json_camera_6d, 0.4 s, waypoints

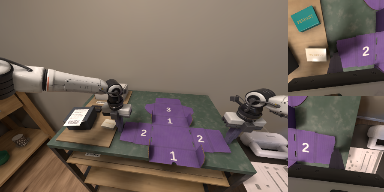R 412 220 529, 0 82 57, 99 7 -11, 0. L -125 182 583, 0 82 57, 99 7 -10, 0. Base. Camera 1374, 0 -82 -57
{"right": {"position": [0.412, 0.220, 0.529], "rotation": [0.131, -0.565, 0.815, 0.991, 0.073, -0.109], "gripper": 0.000}, "left": {"position": [-0.125, 0.182, 0.583], "rotation": [0.124, -0.561, 0.818, 0.992, 0.069, -0.103], "gripper": 0.000}, "base": [0.000, 0.000, 0.000]}

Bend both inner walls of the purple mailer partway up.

{"right": {"position": [0.405, 0.208, 0.522], "rotation": [0.128, -0.567, 0.813, 0.987, 0.157, -0.045], "gripper": 0.000}, "left": {"position": [-0.118, 0.171, 0.574], "rotation": [0.122, -0.565, 0.816, 0.987, -0.018, -0.160], "gripper": 0.000}, "base": [0.000, 0.000, 0.000]}
